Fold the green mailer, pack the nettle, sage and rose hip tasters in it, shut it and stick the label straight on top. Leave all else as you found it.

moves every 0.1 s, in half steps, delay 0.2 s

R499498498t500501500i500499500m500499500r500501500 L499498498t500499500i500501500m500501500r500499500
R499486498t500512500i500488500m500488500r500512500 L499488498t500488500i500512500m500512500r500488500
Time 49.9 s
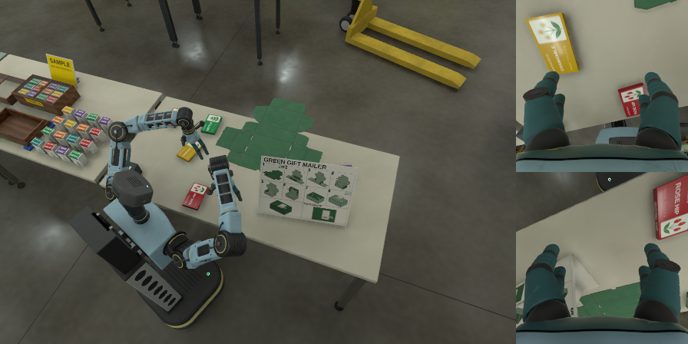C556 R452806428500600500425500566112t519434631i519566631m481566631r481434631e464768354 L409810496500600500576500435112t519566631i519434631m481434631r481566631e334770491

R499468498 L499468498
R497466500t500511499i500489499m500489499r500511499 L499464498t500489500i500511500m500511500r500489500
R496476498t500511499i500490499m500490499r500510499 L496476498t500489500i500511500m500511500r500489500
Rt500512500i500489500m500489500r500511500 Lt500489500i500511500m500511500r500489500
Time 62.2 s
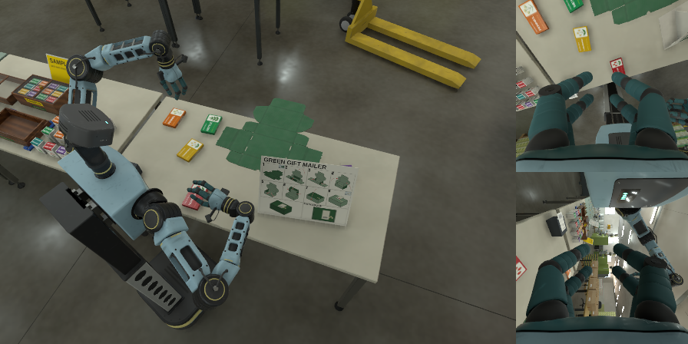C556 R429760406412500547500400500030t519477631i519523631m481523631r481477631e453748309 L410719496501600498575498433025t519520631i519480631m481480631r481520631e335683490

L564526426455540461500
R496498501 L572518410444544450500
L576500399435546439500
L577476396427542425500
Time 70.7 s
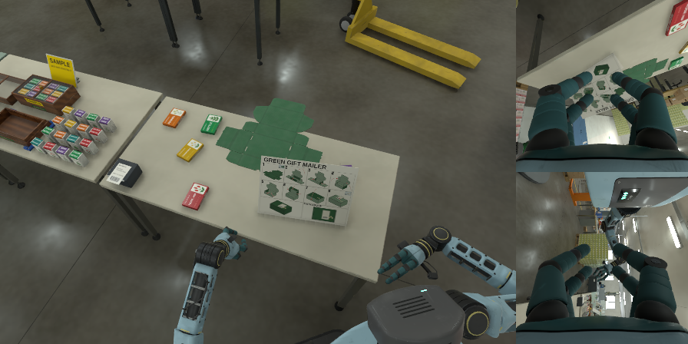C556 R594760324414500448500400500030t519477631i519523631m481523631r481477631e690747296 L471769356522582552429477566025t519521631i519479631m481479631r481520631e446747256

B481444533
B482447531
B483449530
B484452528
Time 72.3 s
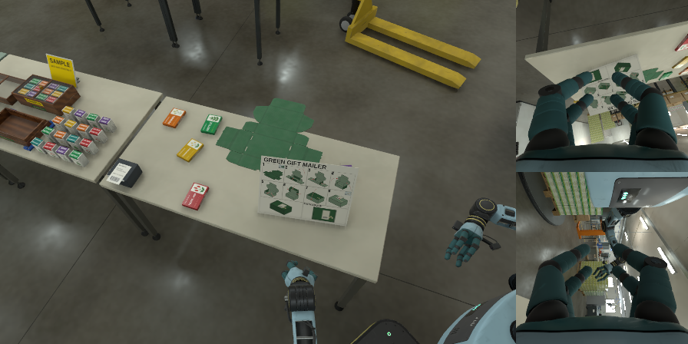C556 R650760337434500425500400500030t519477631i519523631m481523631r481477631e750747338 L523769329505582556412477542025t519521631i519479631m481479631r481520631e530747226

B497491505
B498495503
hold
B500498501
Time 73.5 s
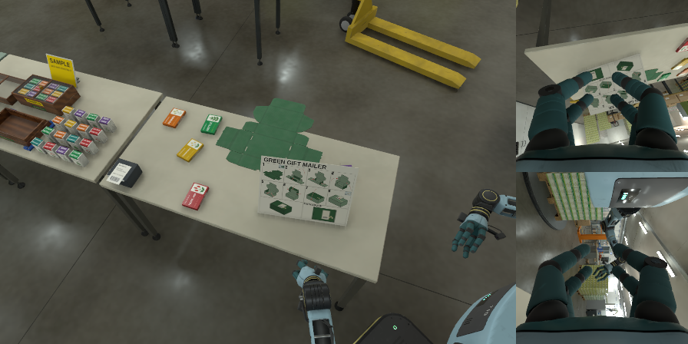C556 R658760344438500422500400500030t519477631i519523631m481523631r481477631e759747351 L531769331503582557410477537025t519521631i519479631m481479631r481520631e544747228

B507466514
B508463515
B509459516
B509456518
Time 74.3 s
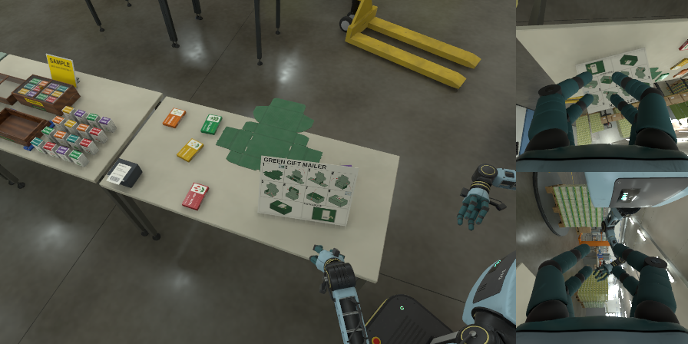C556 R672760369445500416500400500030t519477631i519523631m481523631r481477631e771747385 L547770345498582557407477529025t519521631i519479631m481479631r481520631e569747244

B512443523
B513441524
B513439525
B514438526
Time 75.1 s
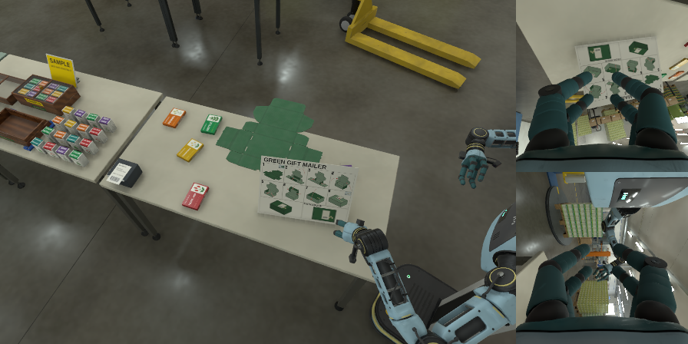C556 R689760412458500409500400500030t519477631i519523631m481523631r481477631e784747442 L569769369489582556404477515025t519521631i519479631m481479631r481520631e605747272

B515431528
B515430528
B516430529
B516430529
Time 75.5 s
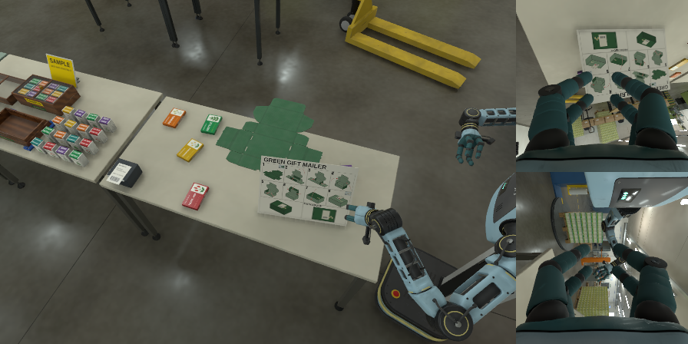C556 R696760437466500406500400500030t519477631i519523631m481523631r481477631e789747475 L580769384485582554403477507025t519521631i519479631m481479631r481520631e624747291

B515430529
B515430529
B515430528
B515430528
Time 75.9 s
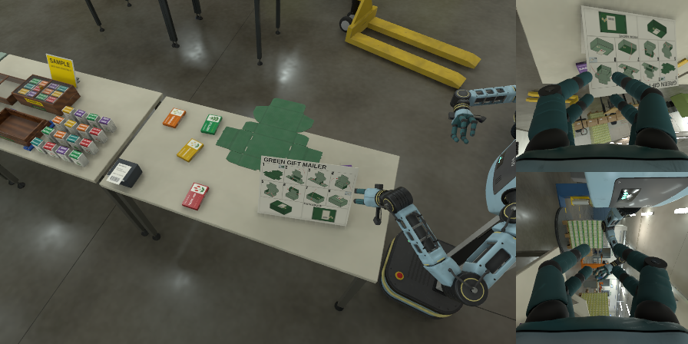C556 R700760464474500403500400500030t519477631i519523631m481523631r481477631e790747510 L589769402480582553403477498025t519521631i519479631m481479631r481520631e642747312

B515431528
B515432528
B515433527
B515434527
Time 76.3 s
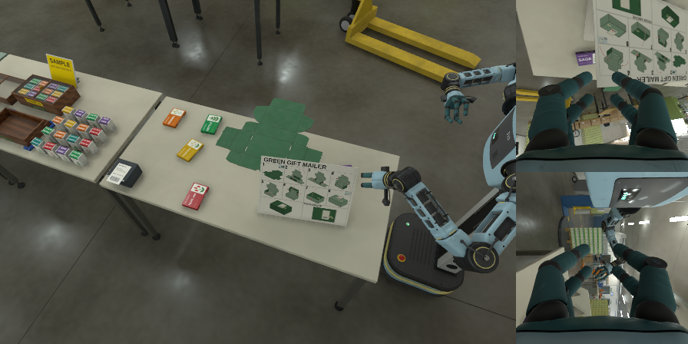C556 R703760492483500401500400500030t519477631i519523631m481523631r481477631e788747545 L598769419475582551403477490025t519521631i519479631m481479631r481520631e658747335

B514436526
B513438526
B513440525
B513441524
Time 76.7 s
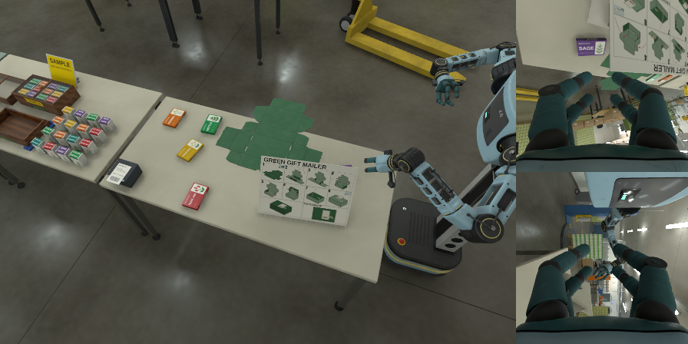C556 R703760517491500400500400500030t519477631i519523631m481523631r481477631e783747578 L604769437471582549404477482025t519521631i519479631m481479631r481520631e671747357

B512443523
B511446522
B511449521
B510451520
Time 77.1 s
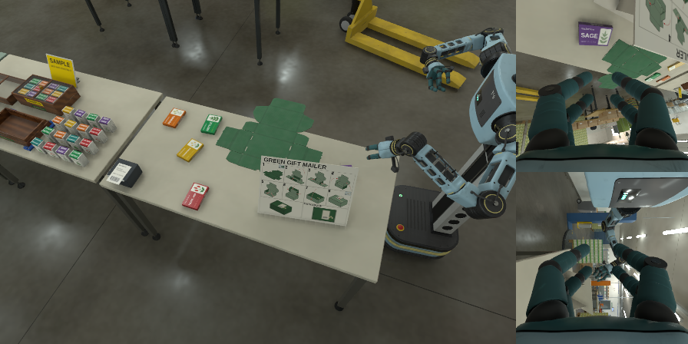C556 R701760540499500400500400500030t519477631i519523631m481523631r481477631e777747606 L609769453468582546406477475025t519521631i519479631m481479631r481520631e681747378

B510454519
B509457518
B508460516
B508462515
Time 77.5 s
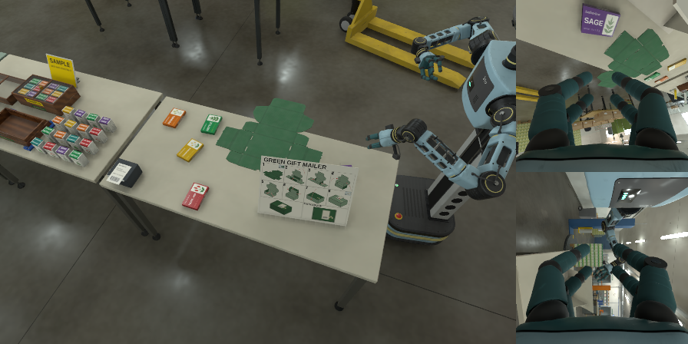C556 R699760559505500400500400500030t519477631i519523631m481523631r481477631e770747630 L612769466465582544408477469025t519521631i519479631m481479631r481520631e688747396

B507466514
B506469512
B505473511
B505476510
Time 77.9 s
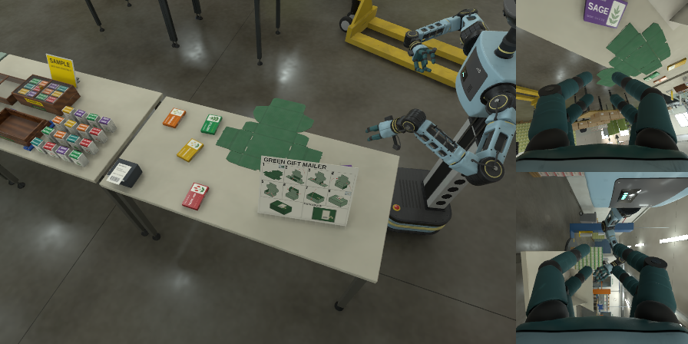C556 R696760574509500400500400500030t519477631i519523631m481523631r481477631e763747648 L613769477463583543409477465025t519521631i519479631m481479631r481520631e693747411

B504480508
B503484506
B503488505
B502491504
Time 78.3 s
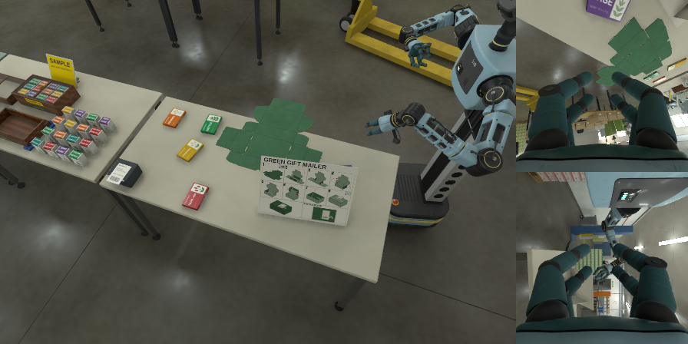C556 R693760583512500401500400500030t519477631i519523631m481523631r481477631e759747659 L614769483462583541410477462025t519521631i519479631m481479631r481520631e696747420

B501494503
hold
B503497502
B508494505
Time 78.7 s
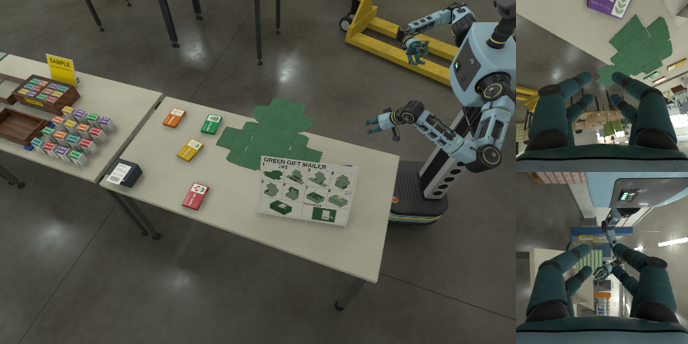C556 R692760587514500401500400500030t519477631i519523631m481523631r481477631e757747663 L614769486461583541411477461025t519521631i519479631m481479631r481520631e697747423

B514489510
B518484514
B523480517
B528476520
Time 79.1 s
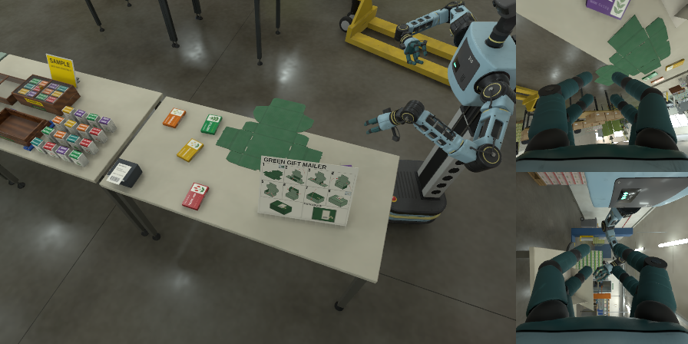C556 R689759588515500401500400500030t519477631i519523631m481523631r481477631e752747666 L613769486460582541411477459025t519521631i519479631m481479631r481520631e696747426

B532472523
B536469526
B540467529
B544464532
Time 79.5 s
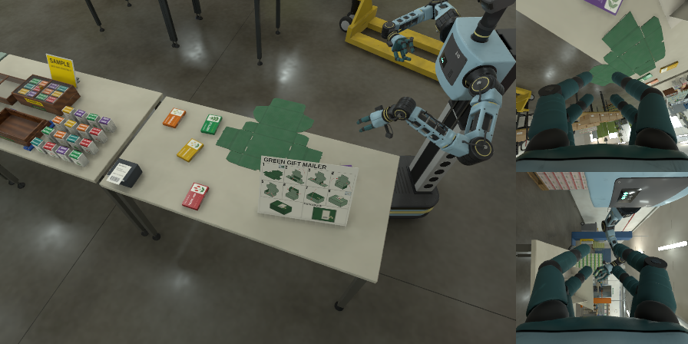C556 R675759596521500402500400500030t519477631i519523631m481523631r481477631e734747678 L605769489458582538414477454025t519521631i519479631m481479631r481520631e692747434

B547461534
B549459536
B551457537
B553456538
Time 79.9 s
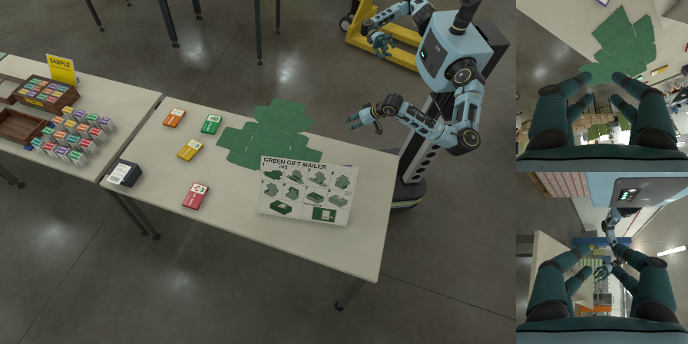C556 R652759606530500405500400500030t519477631i519523631m481523631r481477631e703747693 L593769493455582534419477446025t519521631i519479631m481479631r481520631e685747446

B555455539
B556454540
B556454541
B555455540
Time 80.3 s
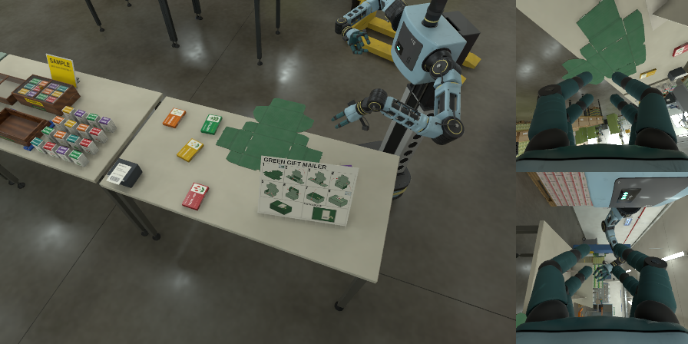C556 R624760615541500409500400500030t519477631i519523631m481523631r481477631e664747707 L578769496451582528426477437025t519521631i519479631m481479631r481520631e674747460

B555455539
B554456539
B552457538
B549458536
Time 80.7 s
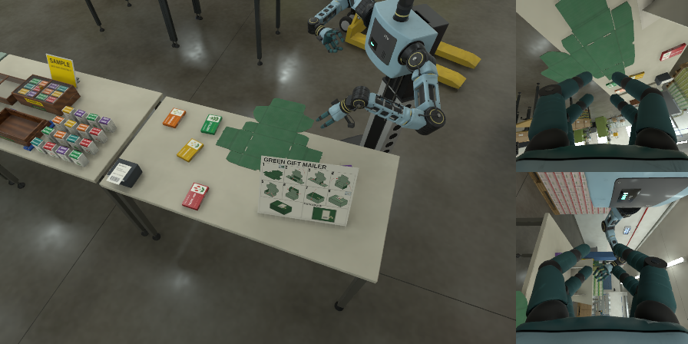C556 R592760621552500415500400500030t519477631i519523631m481523631r481477631e621747717 L561769497448582522434477429025t519521631i519479631m481479631r481520631e662747473

B547460534
B544463532
B541466529
B537469527
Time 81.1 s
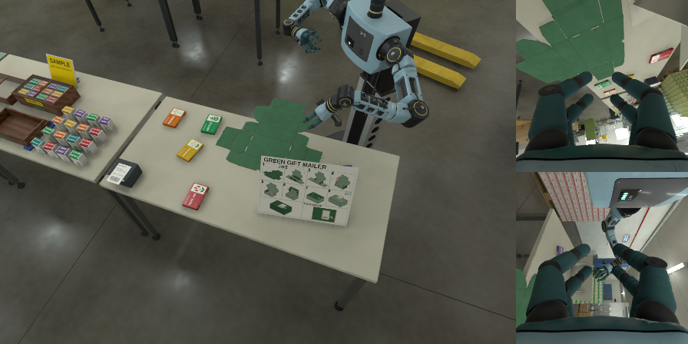C556 R563760623561500421500400500030t519477631i519523631m481523631r481477631e581747721 L546769497446583516442477422025t519521631i519479631m481479631r481520631e649747484

B533472524
B528476521
B524480517
B519484514
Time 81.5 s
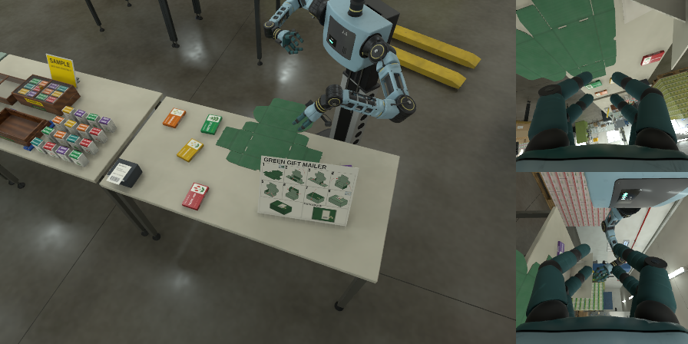C556 R541760622568500426500400500030t519477631i519523631m481523631r481477631e551748722 L535769495445583511449477417025t519521631i519479631m481479631r481520631e639747491

B514488511
B509492507
B504496503
hold
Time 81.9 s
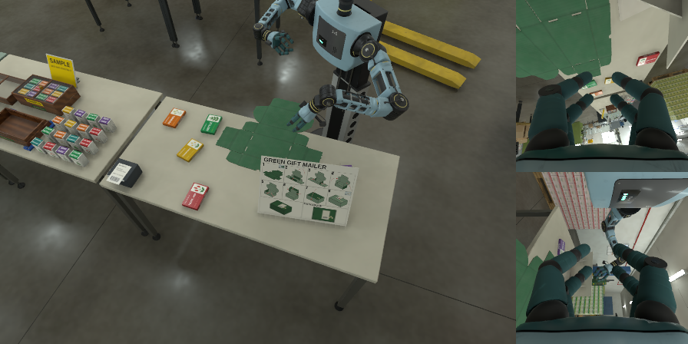C556 R530760621571500430500400500030t519477631i519523631m481523631r481477631e536748721 L529769493444583509453477415025t519521631i519479631m481479631r481520631e633747494

hold
B501498501
B506490506
B514477514
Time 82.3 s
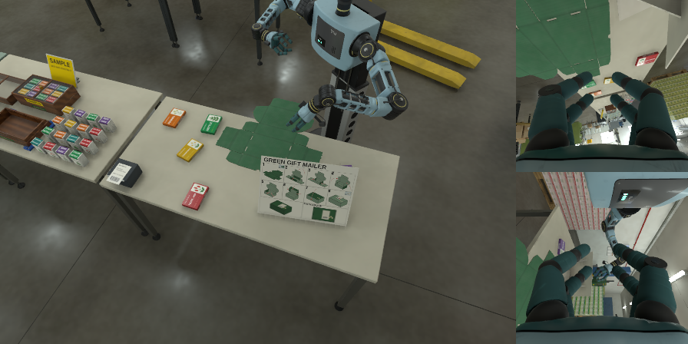C556 R529760621571500430500400500030t519477631i519523631m481523631r481477631e534748721 L529769493444582509453477415025t519521631i519479631m481479631r481520631e633747494

B521465521
B527457526
B530453529
B529453529
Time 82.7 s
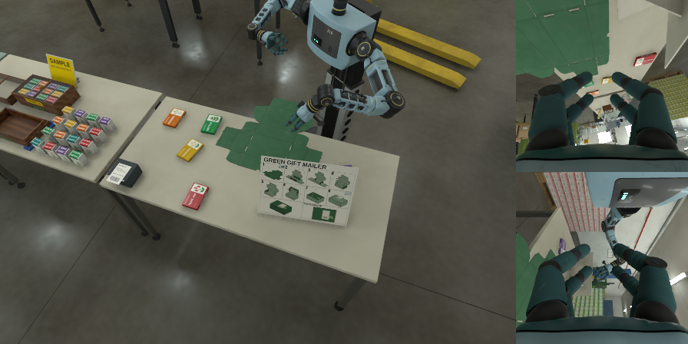C556 R521759622574500433500400500030t519477631i519523631m481523631r481477631e520747723 L526769494443582507457477413025t519521631i519479631m481479631r481520631e627747500

B526457526
B521466520
B513478513
B505491506
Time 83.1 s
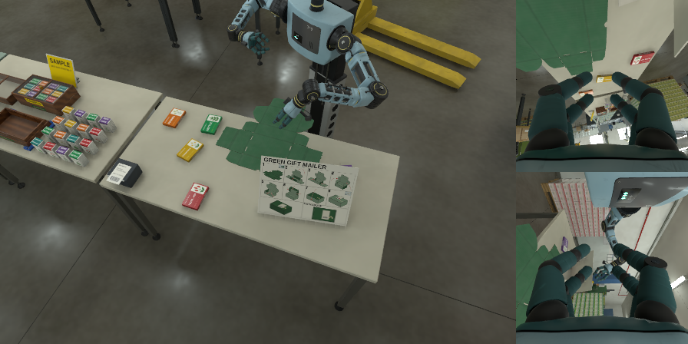C556 R497760626579499439499400500030t519477631i519523631m481523631r481477631e490747725 L513769499444583502464477409025t519521631i519479631m481479631r481520631e616747513

hold
hold
hold
hold
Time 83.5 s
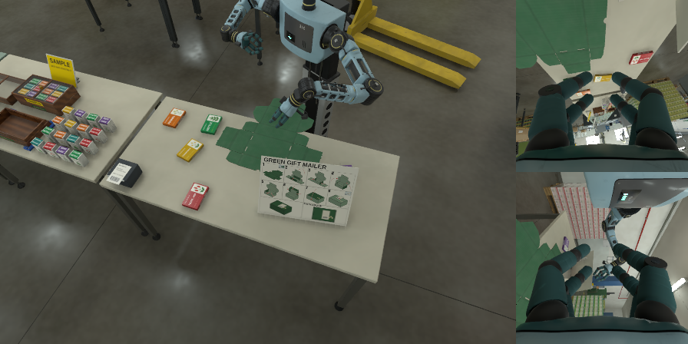C556 R492760626581500441500400500030t519477631i519523631m481523631r481477631e482748726 L510769500444583500466477409025t519521631i519479631m481479631r481520631e614747516

hold
hold
hold
hold
